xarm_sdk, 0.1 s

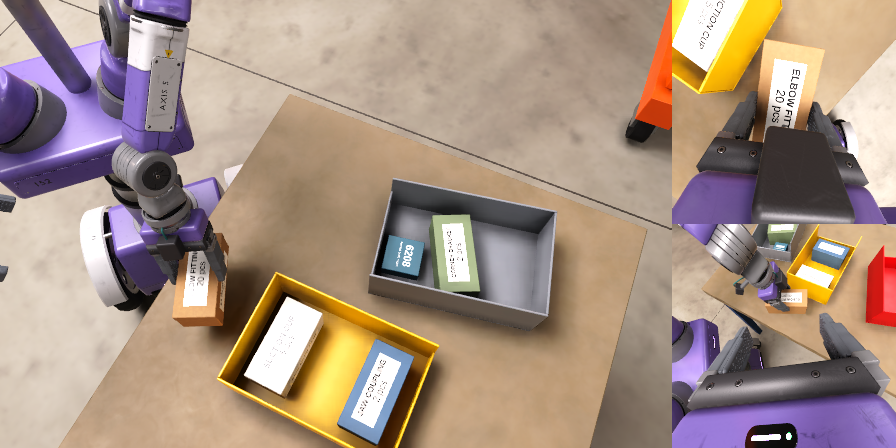R 445 -46 336, 13 75 -65, 99 -13 5, 94. L 481 151 116, 39 1 -92, -31 -94 -14, 72. Camera 857 296 946, -42 12 -90, 32 95 -3
right.set_servo_cartesian([444.5, -46.1, 335.9, 175.4, -49.1, 85.9])
right.set_gripper_position(850)
left.set_servo_cartesian([480.9, 151.0, 116.2, -171.5, -21.6, -21.1])
left.set_gripper_position(649)

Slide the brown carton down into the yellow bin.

right.set_servo_cartesian([444.6, -46.1, 335.7, 175.4, -49.1, 85.9])
left.set_servo_cartesian([481.2, 150.5, 123.3, -171.4, -21.8, -21.1])
left.set_gripper_position(562)
